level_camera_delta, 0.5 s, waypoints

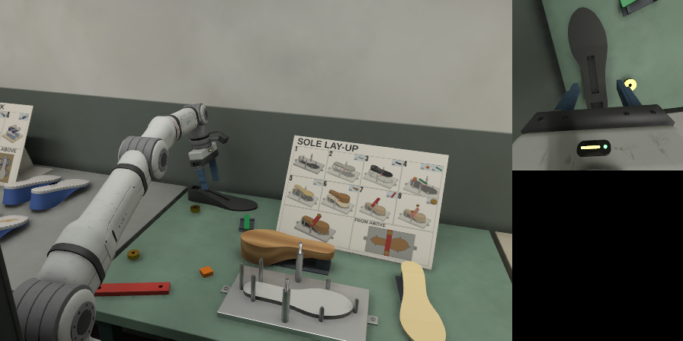R -141 555 1257, 20 98 -7, -35 0 -94, 71. Base. Camera 631, 1 38 93, 100 -2 0

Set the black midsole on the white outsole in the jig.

R503533506500501500493 B500500500
